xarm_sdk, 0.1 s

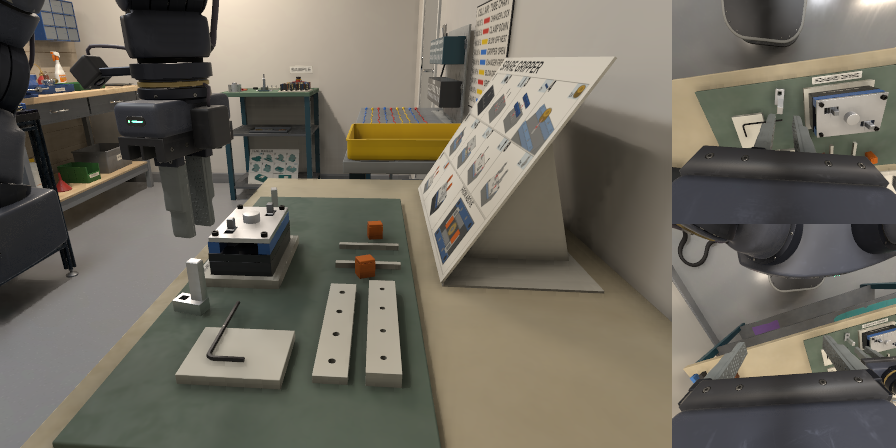R 274 -122 320, 0 0 -100, 0 100 0, 110. L 424 142 114, 0 1 -100, -1 100 1, 24. Base. Camera 693 -208 266, -29 89 -36, 95 31 -1
right.set_servo_cartesian([273.8, -121.7, 320.0, -179.9, -0.1, 180.0])
right.set_gripper_position(850)
left.set_servo_cartesian([423.8, 141.7, 113.8, 179.6, 0.1, -179.7])
left.set_gripper_position(184)
base.move(0.0, 0.0, 0.0)

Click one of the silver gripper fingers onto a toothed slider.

right.set_servo_cartesian([273.8, -121.7, 320.1, -179.9, -0.1, 180.0])
left.set_servo_cartesian([422.3, 135.1, 106.1, 180.1, -0.1, -180.2])
base.move(-0.2, 0.2, 0.0)
